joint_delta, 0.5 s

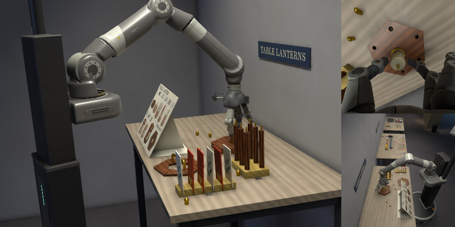R joints -4 54 -22 86 13 53 -73, 669 -122 89, 0 1 -100, 87 50 1, 52, tips 0 -38 175, 30 121 160, 0 36 178, -30 121 160. Torso joints 852. Base. Camera -483 -1592 614, 48 85 -23, 86 -50 -6

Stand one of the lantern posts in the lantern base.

R492453487502462552500501t500499500i500503497m500500500r500503497 B500500500
